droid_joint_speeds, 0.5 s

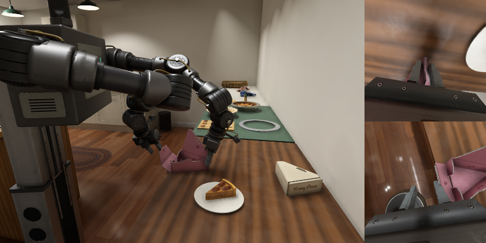R joints 75 -15 -113 114 -70 -52 143, 320 126 926, 34 41 -85, 91 -37 19, 43. L joints 86 -12 -131 48 -65 33 -48, 548 44 901, -23 6 -97, -38 -92 3, 22. Torso joints 845. Base. Camera 404 -761 1320, 4 96 -28, 100 -5 -2

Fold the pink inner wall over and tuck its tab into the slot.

[0.22, -0.11, -0.08, -0.21, -0.14, 0.30, 0.07, 0.60, 0.00, 0.00, 0.00, 0.01, 0.00, -0.01, 0.00, 0.81, 0.001, 0.000, 0.000, 0.000]
